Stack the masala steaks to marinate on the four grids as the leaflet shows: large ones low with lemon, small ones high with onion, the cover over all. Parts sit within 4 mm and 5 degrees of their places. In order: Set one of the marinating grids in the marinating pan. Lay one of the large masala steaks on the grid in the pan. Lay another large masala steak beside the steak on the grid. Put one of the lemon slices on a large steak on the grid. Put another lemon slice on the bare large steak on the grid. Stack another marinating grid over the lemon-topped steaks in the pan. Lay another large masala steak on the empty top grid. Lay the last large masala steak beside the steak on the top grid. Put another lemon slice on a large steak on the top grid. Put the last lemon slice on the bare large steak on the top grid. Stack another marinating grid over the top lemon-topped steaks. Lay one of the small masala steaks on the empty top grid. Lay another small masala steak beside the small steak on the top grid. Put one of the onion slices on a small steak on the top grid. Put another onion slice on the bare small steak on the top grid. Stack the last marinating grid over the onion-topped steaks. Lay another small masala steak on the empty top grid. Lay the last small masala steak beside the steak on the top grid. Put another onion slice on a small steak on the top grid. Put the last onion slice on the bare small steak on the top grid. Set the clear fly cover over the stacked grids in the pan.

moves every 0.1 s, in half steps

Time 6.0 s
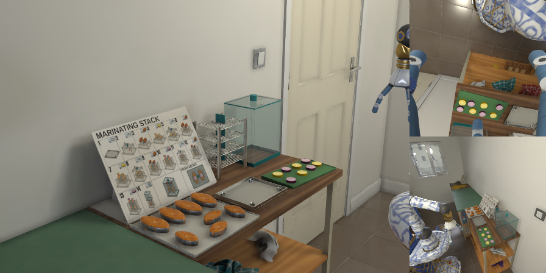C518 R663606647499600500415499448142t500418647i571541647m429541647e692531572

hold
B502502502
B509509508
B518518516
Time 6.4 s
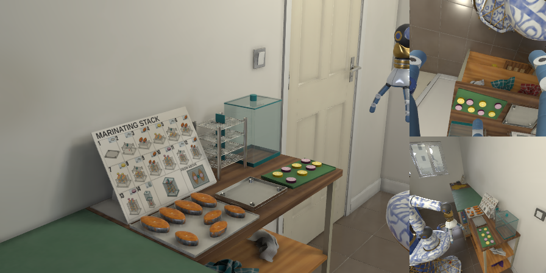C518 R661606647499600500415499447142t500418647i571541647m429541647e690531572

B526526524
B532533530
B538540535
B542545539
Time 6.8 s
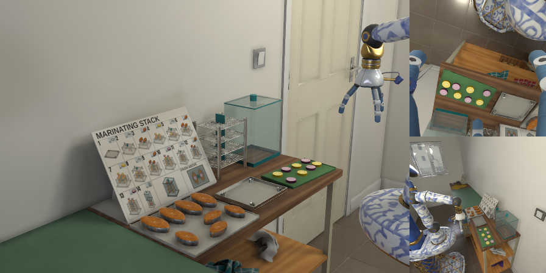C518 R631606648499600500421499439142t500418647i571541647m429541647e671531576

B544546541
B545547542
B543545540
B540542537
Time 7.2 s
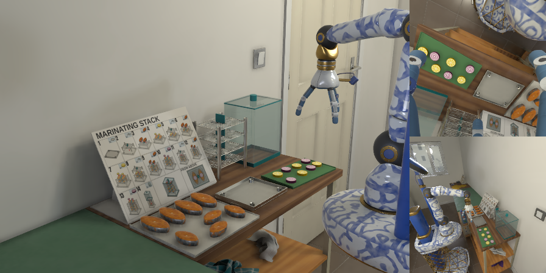C518 R594606645499600500429500430142t500418647i571541647m429541647e643531578

B534536532
B528529525
B520520518
B511511510
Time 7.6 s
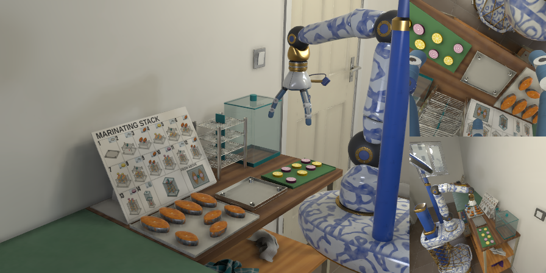C518 R575606641499600500433500425142t500418647i571541647m429541647e625531578

hold
hold
hold
hold
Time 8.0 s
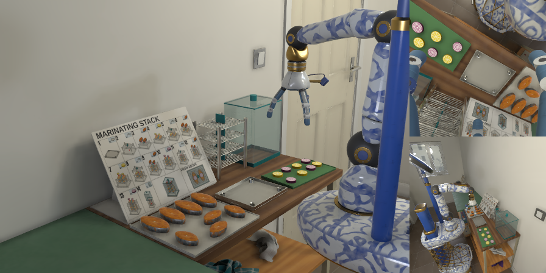C518 R574606641499600500434500425142t500418647i571541647m429541647e624531577

hold
hold
R476502520502500501500t500505500i495497500m505497500
R451504539t500511500i491495500m509495500
R432506557503500503500t500512500i490494500m510494500
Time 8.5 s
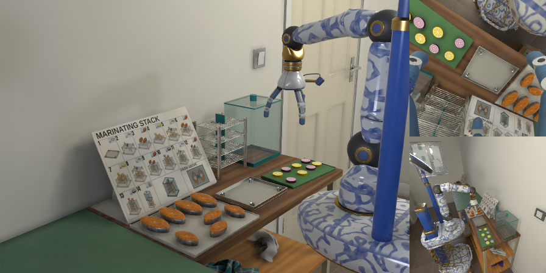C518 R569606645499600501434500425137t500423647i566538647m434538647e618531581

R424506564504500506500t500510500i491495500m509495500
R421504567504500506500t500507500i491495500m509495500
R418506568505500504500t500505500i491495500m509495500
R418506568505500504500t500505500i491495500m509495500
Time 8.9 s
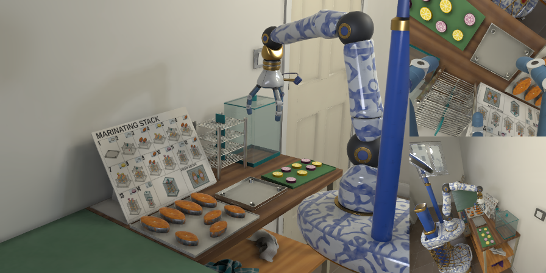C518 R555607657497600502434500425115t500434647i556533647m444532647e601533591

R418506568504500506500t500506500i491495500m509495500
R417506570506500507500t500507500i491495500m509495500
R417506570506500507500t500508500i491494500m509494500
R418506568506500507500t500508500i490494500m510494500
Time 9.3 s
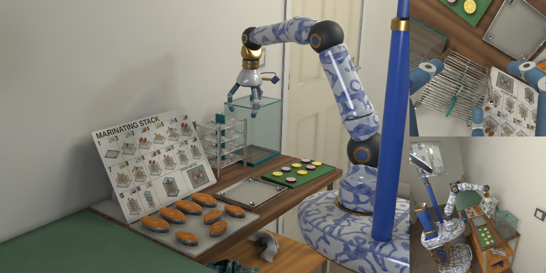C518 R538608672494600505434500425094t500441647i546527647m454527647e584540603

R421508567t500508500i490494500m510494500
R421508567506500505500t500508500i490494500m510494500
R423510564506500507500t500508500i489494500m511494500
R440512550t500510500i489494500m511494500
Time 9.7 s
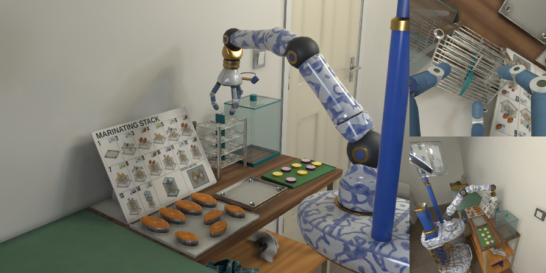C518 R519610688491599508434500425067t500452647i533519647m467519647e571554617

R460516534503500503500t500512500i489494500m511494500
R481512518t500512500i489493500m512493500
R493504506t500513499i494497499m506497499
Rt500513499i495497499m505497499
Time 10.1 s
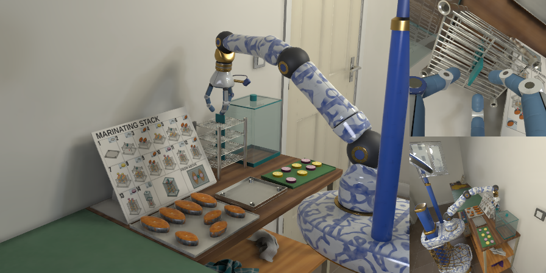C518 R514613693490599509434500425039t500466647i521512647m479512647e568560622

Rt500513500
Rt500505498i490494496m510494496
Rt500501500i499499500m501499500
R500498500t500502500i499499500m501499500
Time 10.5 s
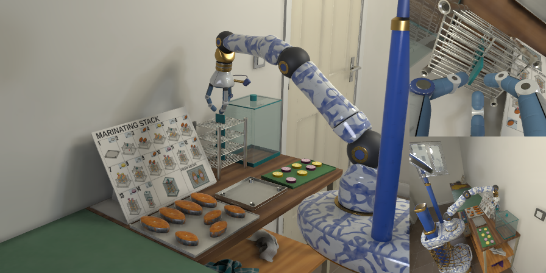C518 R514612693490599509434500425022t500476646i515508645m485508645e568560622

R498498499t500512497i491495496m509495496
Rt500500501i502501501m498501501
Rt500499501
Rt500496502
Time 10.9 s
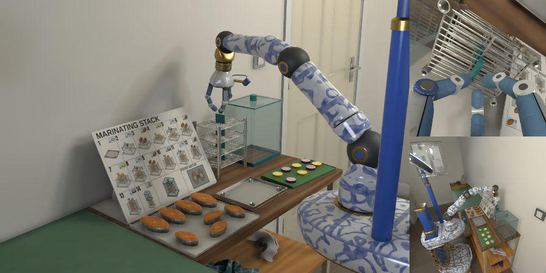C518 R513612693490599509434500425020t500480646i515508645m485508645e568560622

hold
R501508503
R501526503
R501538503499498502500
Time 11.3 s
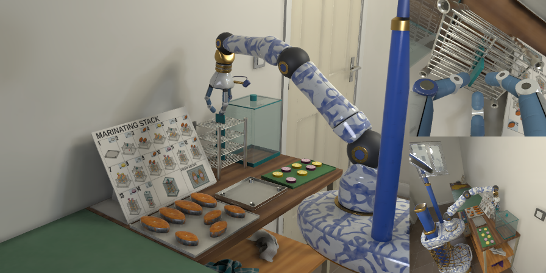C518 R513615693490599509434500425025t500479647i518510646m482510646e568560622

R499538502
R502526501
R501512498
hold
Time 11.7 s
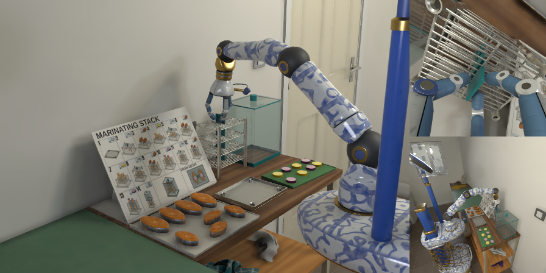C518 R513621693489599509435499424025t500479647i518510646m482510646e568560622

R500500500
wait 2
Rt500503500i498499500m502499500
Rt500505500i496498500m504498500
Rt500505500
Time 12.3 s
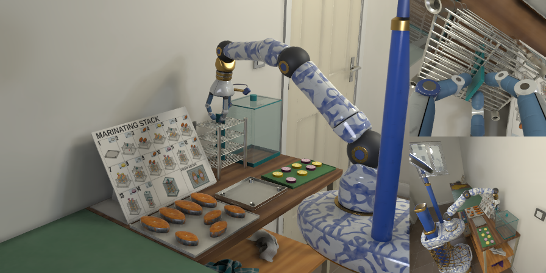C518 R513621693489599509435499424022t500482647i517509646m484509646e568560622

Rt500505500i496498500m504498500
Rt500505500i496498500m504498500
Rt500505500i496498500m504498500
Rt500500499i496498500m504498500
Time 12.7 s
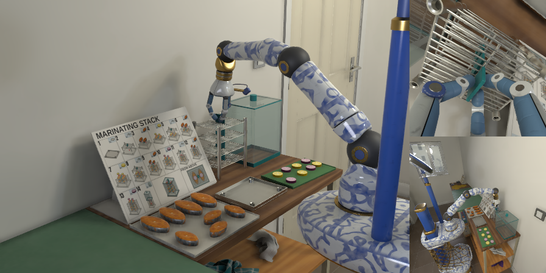C518 R514621693489599509435499424010t500487647i512507647m488507647e568560622

Rt500499500i496498500m504498500
Ri496497500m504497500
Ri496497500m504497500
Ri495497500m505497500
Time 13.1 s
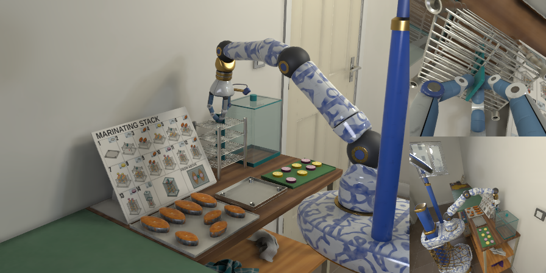C518 R513621693489599509435499424006t500485647i508505647m492505647e568560622

Rt500502499i497498499m501499499
Rt500510495i490494493m510494493
Rt500517491i481489485m519489485
R500496500t500522487i475485479m525485479
R500482500
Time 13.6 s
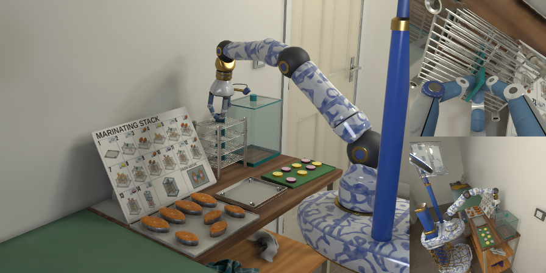C518 R513620693489599509435499424000t500488646i505503646m494503645e568560622

R503466497t500520488
R516454483i477486481e508476477
R536452466e522454457
R554468445e544432437
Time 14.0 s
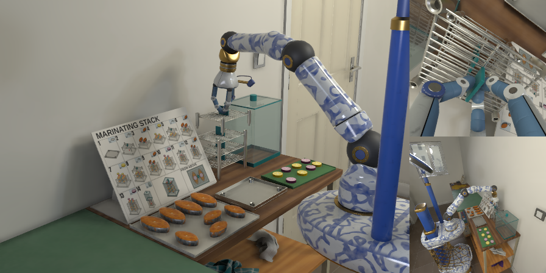C518 R518612688488599509435499424000t500488646i505503645m495503645e570555617

R569490430501500498500e562424427
R573508421e567432425
R571518418
R561530416
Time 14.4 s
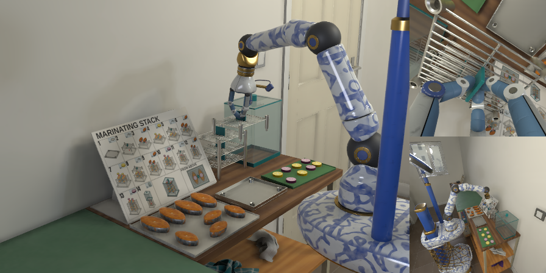C518 R533614671488599510435500424000t500488646i505503645m495503645e584540601

R545542415
R532552416
R520562417
R511568419
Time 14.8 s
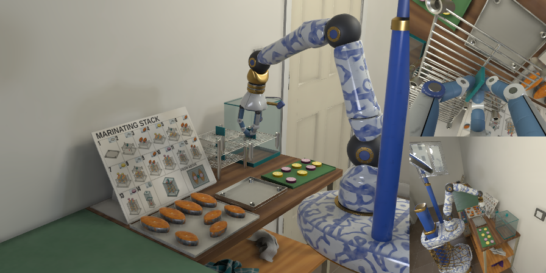C518 R539627654489599510434500424000t500488646i505503645m495503645e595534592

R505570421
R501568426
R499568434
R499558453
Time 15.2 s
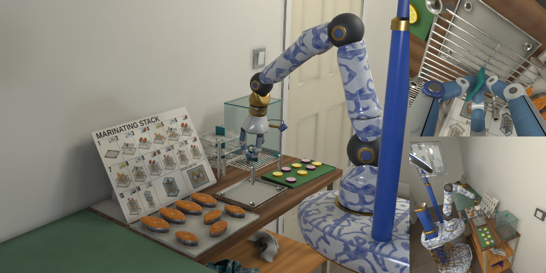C518 R539642639489599509434500424000t500488646i505503645m495503645e596534589

R501546474
R501526489
hold
hold
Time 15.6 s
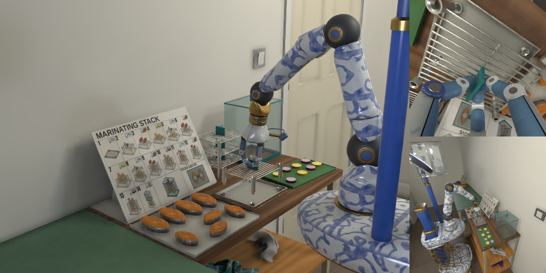C518 R539646637489599509434500425000t500488646i505503645m495503645e594534589

hold
R500510500
R498522499
R497528501
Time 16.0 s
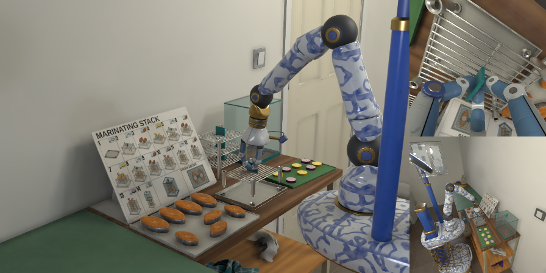C518 R539649636489599509434500424000t500488646i505503645m495503645e592535590

R497528501499500497500
R500522500
R500516500
R501512498
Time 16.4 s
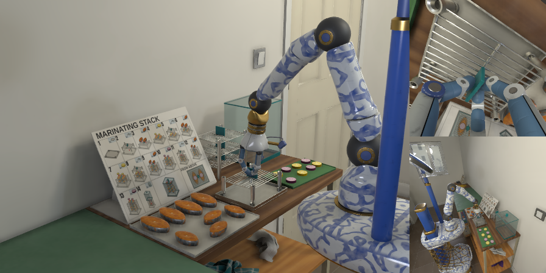C518 R538654637491599508434500424000t500488646i505503645m495503645e588536592

R500512500
R500512500
R502510501
hold
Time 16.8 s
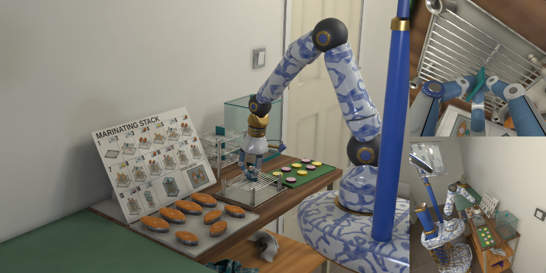C518 R538657637491599509434500425000t500488646i505503645m495503645e586537592

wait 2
Rt500510495i487492492m513492492
R500498500t500500501i499500500m501500500
R500496500t500499500i501500500m499500500
R500492500t500499499i501501499m499501499
R498474499t500499499i501500499m499500499
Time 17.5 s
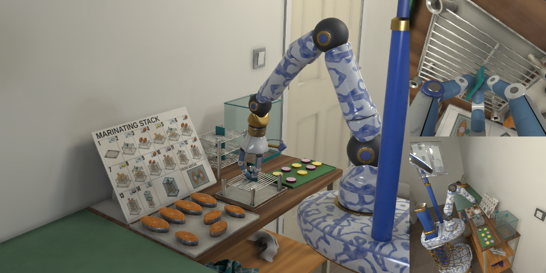C518 R538656637491599509434500425005t500486647i507505647m493505646e587537592

R492456494t500498499i502501499m498501499
R464452482499500497500t500491500i510505500m491505500
R433464469495502496500t500484500i515508501m485508501
R411488459494502495500t500482500i519510501m482510501
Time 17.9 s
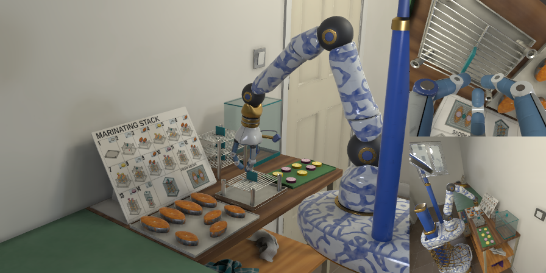C518 R531647633492599507434500425021t500477646i514508646m486508646e588536590

R404512454494502495500t500482500i519511501m481511501e428528494
R404524454494502495500t500483500i518510500m482510500
R404528454495502496500t500485500i516509500m484509500
R408532456495502496500t500492500i510506500
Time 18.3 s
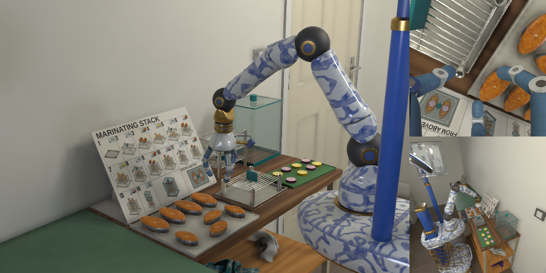C518 R513650625496600504433500426062t500458646i533519647m467519647e572543589

R415536459495502498500
R437544469495502498500
R464546483
R484530493
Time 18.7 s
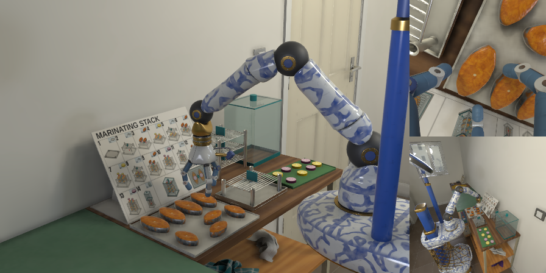C518 R497658617500600500432500427077t500453646i540523647m460523646e559553589

hold
hold
hold
R501516503
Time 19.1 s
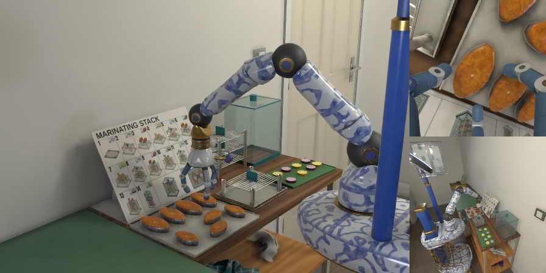C518 R496661616499600500432500427078t500453646i540523647m460523646e558553589

R503532503
R501536503
R501528503
R502516501
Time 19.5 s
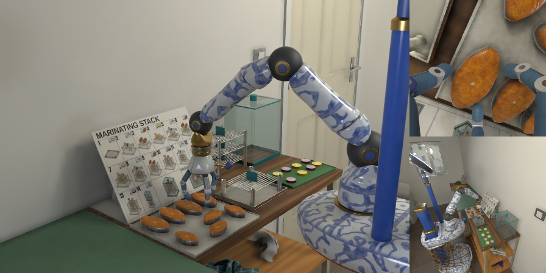C518 R496667617499600500432500427078t500453646i540523647m460523646e556556590

hold
hold
hold
Rt500503500i498499500m502499500
Rt500505500i496497500m504498500
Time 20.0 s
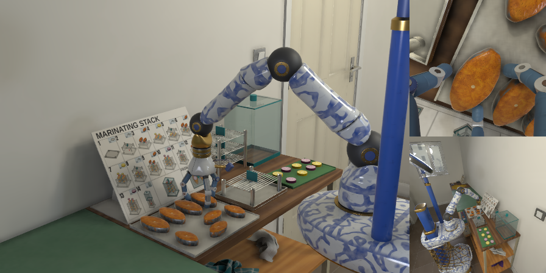C518 R497668617499600500432500427076t500454646i540523647m460523646e556556590

hold
Rt500505500i496497500m504498500
Rt500504500i495498500m504498500
Rt500504500i495498500m504498500
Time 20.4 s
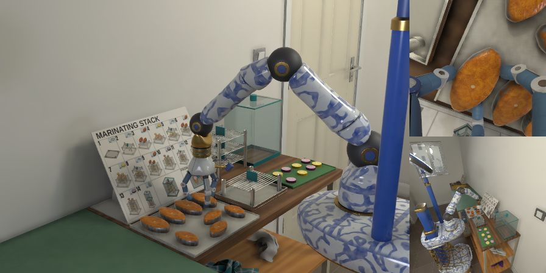C518 R496668617499600500432500427066t500459646i535520647m464521646e556556590

Rt500500501i499500500m500499500
Rt500503500i496497499m504497500
Rt500507499i492494498m508495498
Rt500508498m509494498
R500496500t500509498i491493498m510494498
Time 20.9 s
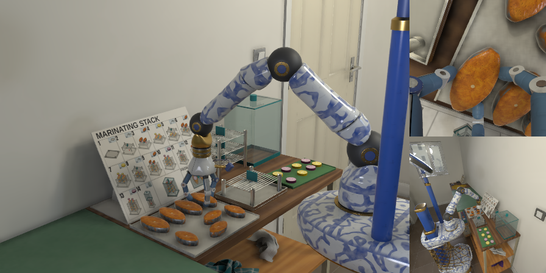C518 R496668617499600500432500427062t500460647i532519646m466520646e556556590

R502476501m508494498
R506454505i493494498
R526436516
R548430529
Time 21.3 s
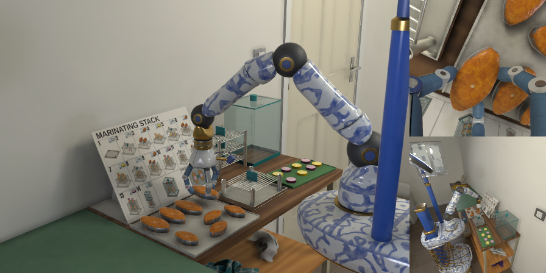C518 R499660618499600500432500427060t500460647i531519646m468520646e560552590

R571436541498498499500i494494498m506493498e560454503
R585450550
R590462552
R594468554501498498500
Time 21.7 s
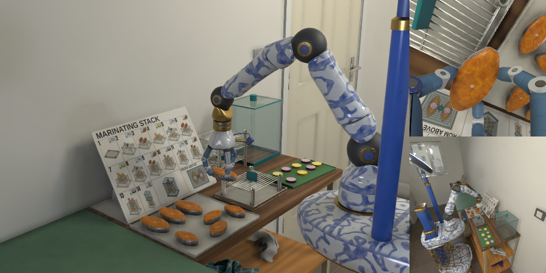C518 R515649628499600499433499426060t500460647i531518646m468519646e574542591

R597468558
R597470558501498498500i495493498m505493498
R594474554
R590484552499498497500
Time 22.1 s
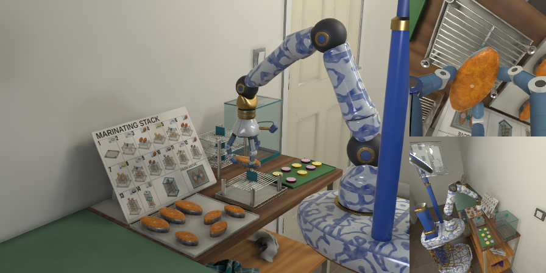C518 R536643639498600500434499425060t500460647i531518646m467519646e587537593

R565518536
R531552519501498498500
R506560505
R496552498
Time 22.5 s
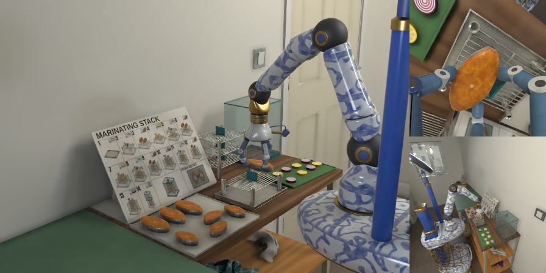C518 R545651644499600500435499424060t500460647i531518646m468519646e587538596

R497530497i496494499m504493499
R499512497
hold
R500498500
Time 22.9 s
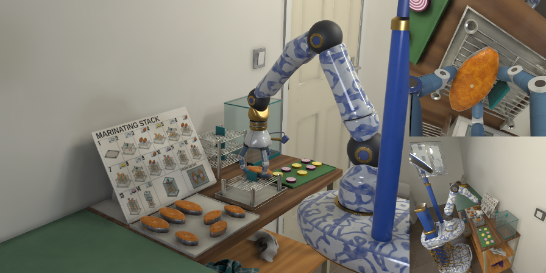C518 R544655644500600500435500424060t500460647i532518646m467519646e584539598

hold
R499502497500502500500
R498506495500504500500
R500508496
R501508498
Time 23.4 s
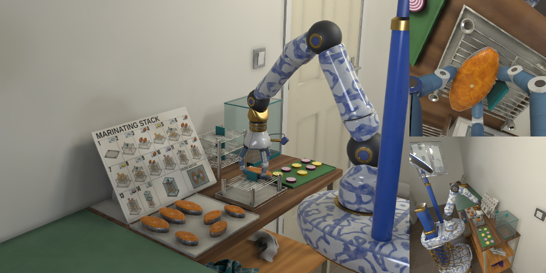C518 R544656643500600500433500425060t500460647i532518646m467519646e584539598

hold
R500502500
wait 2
Rt500507499i498495499m503495499
Rt500502500i499498500m501498500
Rt500499500i501500500m499500500
Rt500499500i501501500m499501500
Rt500499500i502501500m498501500
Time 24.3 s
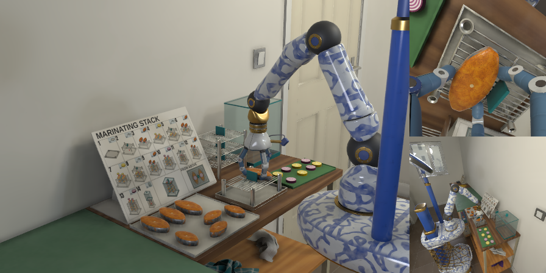C518 R544657643500600500433500425064t500458647i533519647m466520646e583539598

Rt500498500i503501500m498501500
Rt500495500i507503500m494503500
Rt500493500i508504500m493503500
Rt500496500i506504500m495503500
Rt500499500
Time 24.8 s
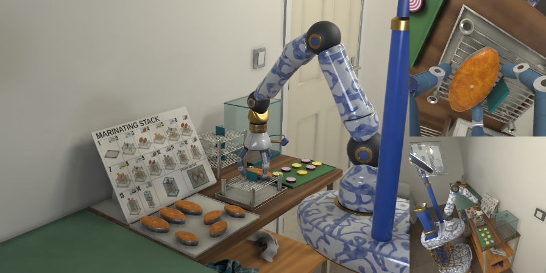C518 R544657643500600500433500425077t500452647i540522647m460523646e583539598

R500496500t500501500
R500474500
R498450495500502500500
R494440471500512500500
